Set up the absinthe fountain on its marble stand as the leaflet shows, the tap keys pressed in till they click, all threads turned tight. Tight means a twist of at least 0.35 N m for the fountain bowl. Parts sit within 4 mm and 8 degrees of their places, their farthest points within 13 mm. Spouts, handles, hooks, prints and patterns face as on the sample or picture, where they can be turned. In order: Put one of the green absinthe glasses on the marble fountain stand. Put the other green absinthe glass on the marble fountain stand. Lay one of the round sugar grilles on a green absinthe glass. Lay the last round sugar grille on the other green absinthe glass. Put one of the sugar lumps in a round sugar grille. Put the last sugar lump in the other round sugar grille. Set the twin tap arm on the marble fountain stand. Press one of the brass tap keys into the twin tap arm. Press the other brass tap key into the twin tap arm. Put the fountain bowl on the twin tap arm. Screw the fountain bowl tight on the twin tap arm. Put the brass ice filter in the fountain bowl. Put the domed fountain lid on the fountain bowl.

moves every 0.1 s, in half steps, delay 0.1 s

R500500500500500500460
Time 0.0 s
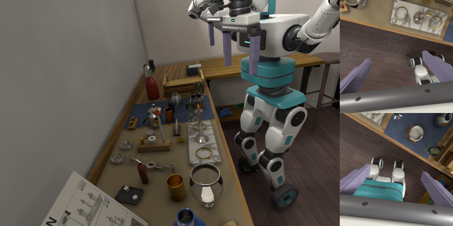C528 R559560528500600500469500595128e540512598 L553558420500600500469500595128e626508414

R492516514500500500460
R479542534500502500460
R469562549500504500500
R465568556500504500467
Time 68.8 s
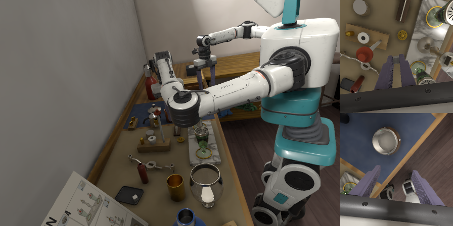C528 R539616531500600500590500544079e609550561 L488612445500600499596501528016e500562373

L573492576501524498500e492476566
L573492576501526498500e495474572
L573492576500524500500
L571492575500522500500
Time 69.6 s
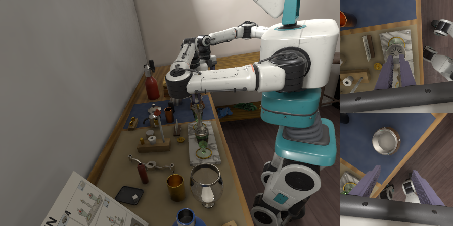C528 R539616531500600500590500544079e609550561 L518609476500600500600500494016e500556404

L498500499
L500502500
L498518499
L496534498
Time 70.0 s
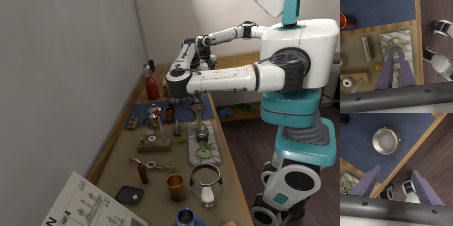C528 R539616531500600500590500544079e609550561 L518609476500600500600500494016e499557404

L496536498
L498530499
L501524498
L500518500
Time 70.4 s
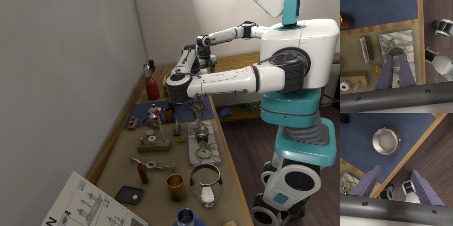C528 R539616531500600500590500544079e609550561 L517616475500600500600500494016e499561403

L500510500
hold
hold
L500500500500498500505
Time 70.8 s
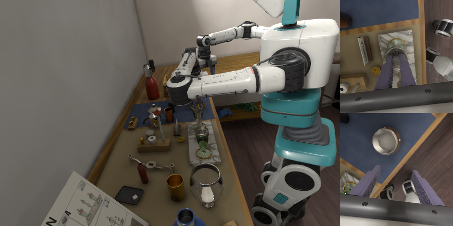C528 R539616531500600500590500544079e609550561 L517619475500600500600500494016e499562403

hold
hold
hold
hold
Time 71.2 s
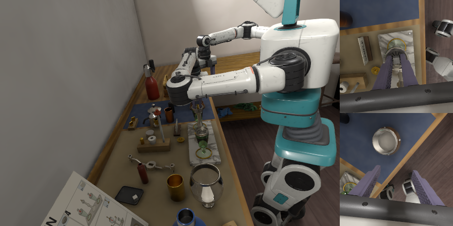C528 R539616531500600500590500544079e609550561 L517619475500600500600500495021e499562403

hold
L500488500
L499474497
L489464487500498500500
L476464469500496500500
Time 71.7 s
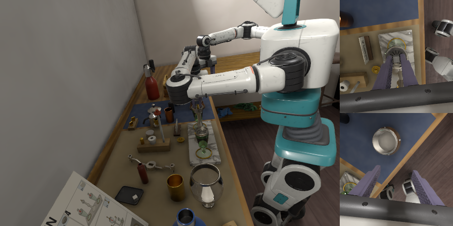C528 R539616531500600500590500544079e609550561 L517616475500600500600500495021e499561403

L460476444500492500500e492484439
L445494425500488500506
L440506418498486499500
L439510415498486499500
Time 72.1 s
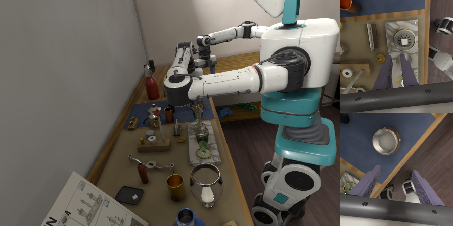C528 R539616531500600500590501544079e609550561 L508611464500600501600500501021e498558390

L438508417500488500500
L438506417500488500500
L441508416498486499500
L440508418497486501500e521494427
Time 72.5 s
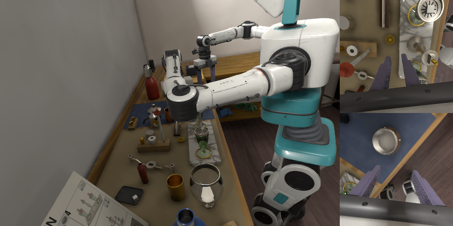C528 R539616531500600500590500544079e609550561 L495612445500600501599500511027e500559371

L438508417499488502500
L438508417499488502500
L440508418500486500500
L438508417500486500500
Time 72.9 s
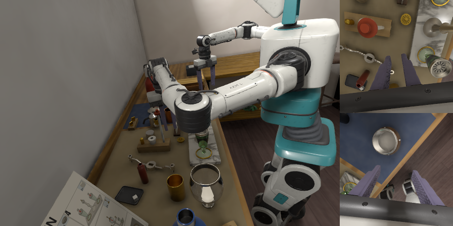C528 R539616531500600500590500544079e609550561 L481614426500600500598500521027e505559356

L438508417497486501500
L438508417497486501500
L440508418499488502500
L440508418499488502500e515490476
